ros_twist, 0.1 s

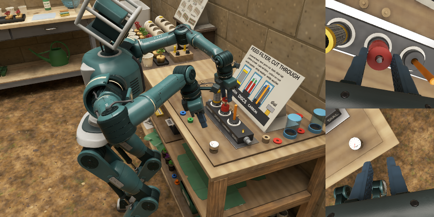R 405 -268 235, 34 1 -94, 1 -100 -1, 23. L 547 41 149, 15 9 -98, 48 -88 -1, 36. Base. Camera 306 -1074 834, -5 83 -55, 100 3 -4

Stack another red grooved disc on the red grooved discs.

right_twist: {linear: {x: 0.000, y: 0.000, z: 0.000}, angular: {x: 0.00, y: 0.00, z: 0.00}}
right_gripper: {position: 0.023}
left_twist: {linear: {x: 0.001, y: 0.000, z: -0.066}, angular: {x: 0.00, y: 0.00, z: 0.00}}
left_gripper: {position: 0.029}
cmd_vel: {linear: {x: 0.000, y: 0.000}, angular: {z: 0.00}}
